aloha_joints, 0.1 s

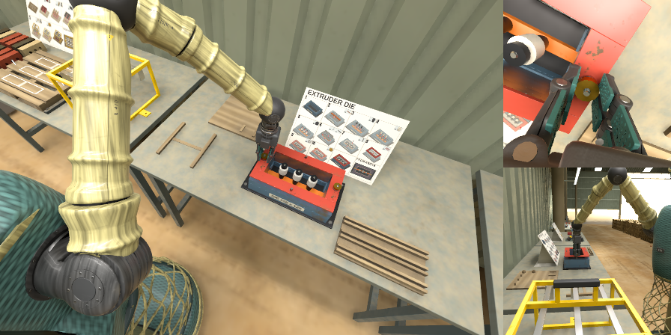R joints 133 -12 -42 116 56 -46 113, 612 -469 127, 0 0 -100, 7 100 0, 27. Torso joints 650. Base. Camera 28 -498 863, 57 8 -82, 21 -98 5
[2.320, -0.210, -0.733, 2.020, 0.969, -0.802, 1.981, 0.24, 0.650, 0.000, 0.000, 0.000]

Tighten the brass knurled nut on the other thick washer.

[2.312, -0.218, -0.742, 2.021, 0.981, -0.820, 2.085, 0.00, 0.650, 0.000, 0.000, 0.001]
